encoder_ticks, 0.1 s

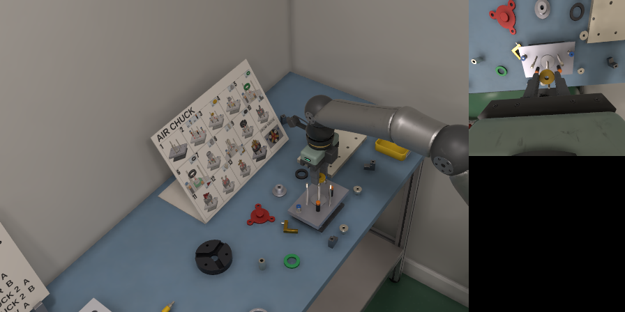R joints -22 37 -12 76 8 68 -11, 625 149 153, 0 0 -100, 34 -94 0, 31. Torso joints 494. Base. Camera -197 790 1256, 64 -31 -70, -51 -85 -9
1803,2468,1915,2910,2136,2824,1925,31,494,0,0,2048

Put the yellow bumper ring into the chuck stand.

1801,2483,1910,2924,2143,2793,1921,20,495,0,0,2048
